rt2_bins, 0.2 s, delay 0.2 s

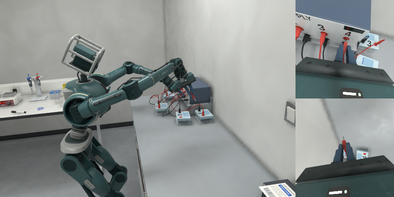R 661 -78 294, 43 5 -90, -89 -10 -44, 11. L 656 322 158, 71 9 -70, 14 -99 1, 11. Base. Camera 448 -1389 765, -3 94 -34, 100 1 -6

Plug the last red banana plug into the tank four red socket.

0 128 128 128 128 128 128 255 131 129 129 128 128 128 255 128 128 128
